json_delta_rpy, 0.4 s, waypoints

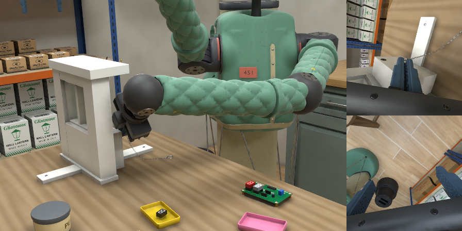R 247 -769 389, 0 0 -100, 0 -100 0, 110. L 698 -452 92, -72 -33 -61, 49 38 -79, 3. Camera 1704 -304 421, -96 -2 -28, -1 100 -4

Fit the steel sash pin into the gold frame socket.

{"right": {"position": {"x": 0.0, "y": -2.1, "z": -1.1}, "rotation": {"roll": 0.1, "pitch": 0.0, "yaw": -0.1}}, "left": {"position": {"x": -0.5, "y": -3.9, "z": -0.4}, "rotation": {"roll": -0.4, "pitch": 0.0, "yaw": 1.0}, "grip": 0.14}}
